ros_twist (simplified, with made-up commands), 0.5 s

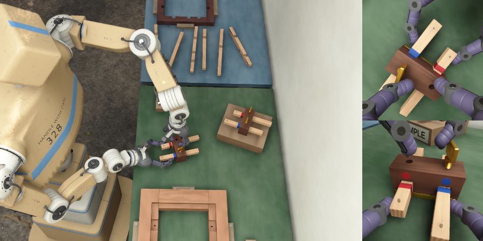R 421 113 27, 71 54 -45, 60 -80 0, 63, tips 0 -42 146, 0 38 147. L 458 138 92, 0 0 -100, -92 39 0, 24, tips 0 22 146, 0 -18 146. Base. Camera 582 -611 1495, -8 51 -85, 98 20 3

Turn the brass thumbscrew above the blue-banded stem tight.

right_twist: {linear: {x: 0.001, y: -0.001, z: 0.000}, angular: {x: 0.00, y: 0.00, z: 0.00}}
right_gripper: {position: 0.048}
right_thumb: {thumb_x: 0.000, thumb_y: 0.000, thumb_z: 0.000}
right_index: {index_x: 0.000, index_y: 0.000, index_z: 0.000}
left_twist: {linear: {x: 0.006, y: -0.057, z: -0.001}, angular: {x: 0.00, y: 0.00, z: 0.00}}
left_gripper: {position: 0.030}
left_thumb: {thumb_x: 0.000, thumb_y: 0.000, thumb_z: 0.000}
left_index: {index_x: 0.000, index_y: -0.002, index_z: 0.000}
cmd_vel: {linear: {x: 0.000, y: 0.000}, angular: {z: 0.000}}
